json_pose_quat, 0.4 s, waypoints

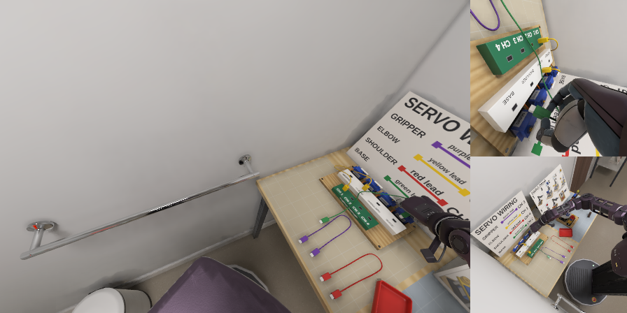R 623 -212 901, 53 -25 -81, 45 89 2, 4, tips 15 27 90, 15 49 92, 5 38 53, -9 36 48, -18 35 43. Base. Camera 107 48 1431, 46 43 -78, 67 -74 0
{"arm": {"position": [0.623, -0.212, 0.901], "rotation": [0.304, 0.222, 0.924, -0.064], "gripper": 0.004, "thumb": [0.015, 0.027, 0.090], "index": [0.015, 0.049, 0.092], "middle": [0.005, 0.038, 0.053], "ring": [-0.009, 0.036, 0.048], "little": [-0.018, 0.035, 0.043]}, "base": [0.000, 0.000, 0.000]}

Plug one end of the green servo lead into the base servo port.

{"arm": {"position": [0.626, -0.216, 0.882], "rotation": [0.320, 0.219, 0.920, -0.059], "gripper": 0.000, "thumb": [0.015, 0.030, 0.089], "index": [0.016, 0.044, 0.089], "middle": [0.005, 0.037, 0.054], "little": [-0.018, 0.035, 0.044]}}
